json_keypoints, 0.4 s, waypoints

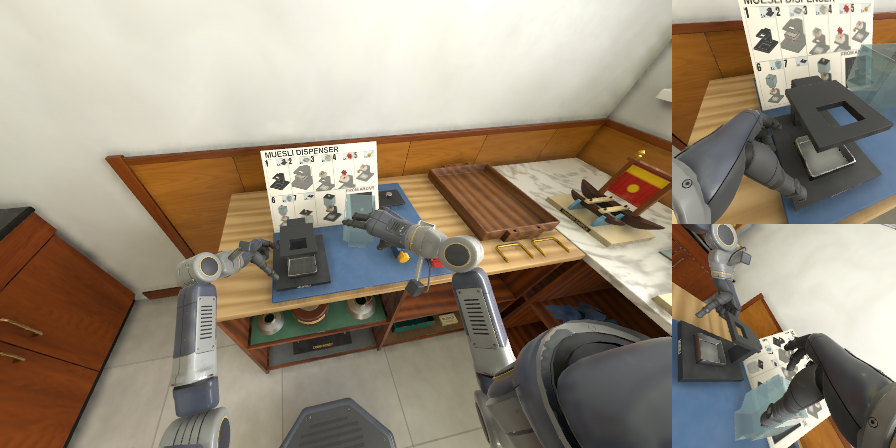R 489 -162 212, 61 22 -76, 45 70 56, 85, tips 15 -12 123, 22 106 124, 5 69 118, -10 40 66, -21 39 60. L 545 93 81, 1 -57 -82, -100 1 -2, 69, tips 15 10 124, 15 -103 125, 6 -44 74, -10 -40 66, -21 -39 59. Base. Camera 113 -16 653, 69 -13 -71, -19 -98 0
{"right": {"points": [416.5, -188.9, 303.8, 465.6, -198.5, 182.8, 512.7, -125.6, 241.4], "thumb": [15.1, -12.3, 123.0], "index": [22.1, 106.0, 123.9], "middle": [5.0, 68.9, 118.4], "ring": [-9.7, 40.1, 66.2], "little": [-21.4, 39.1, 59.8]}, "left": {"points": [543.4, 162.1, 179.0, 500.8, 93.8, 79.5, 589.5, 93.1, 81.6], "thumb": [14.8, 10.1, 123.6], "index": [15.2, -103.4, 124.5], "middle": [6.4, -43.8, 73.8], "ring": [-10.0, -40.4, 66.0], "little": [-21.1, -39.4, 59.4]}, "base": [0.0, 0.0, 0.000]}

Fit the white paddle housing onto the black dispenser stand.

{"right": {"points": [416.5, -189.0, 303.8, 463.1, -202.5, 179.6, 515.2, -121.8, 244.6], "thumb": [14.9, -12.0, 123.1], "index": [23.9, 106.1, 123.9], "middle": [6.4, 106.2, 125.6], "ring": [-9.8, 40.3, 66.5], "little": [-21.3, 39.5, 60.7]}, "left": {"points": [543.4, 162.0, 179.0, 500.9, 93.8, 79.5, 589.4, 93.1, 81.5], "thumb": [14.7, 9.8, 124.2], "index": [15.2, -103.2, 124.6], "middle": [6.4, -43.8, 73.9], "ring": [-10.1, -40.4, 66.0], "little": [-20.8, -39.4, 59.5]}}
